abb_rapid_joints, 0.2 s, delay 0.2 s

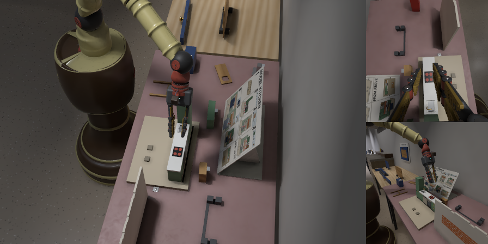R joints 49 22 24 73 -28 48 -112, 439 -618 271, -9 -43 -90, -98 19 0, 30. Torso joints 219. Base. Camera 474 -1525 1511, -1 61 -79, 100 -2 -2
MoveAbsJ [49.2,21.8,23.8,72.9,-27.7,48.0,-111.9], vmax, fine, tool0;
g_MoveTo 30.0;
Set_torso [219.0];
Set_base [0.0,0.0,0.0];

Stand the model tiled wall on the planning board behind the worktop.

MoveAbsJ [55.3,23.6,23.2,70.7,-31.0,44.5,-115.4], vmax, fine, tool0;
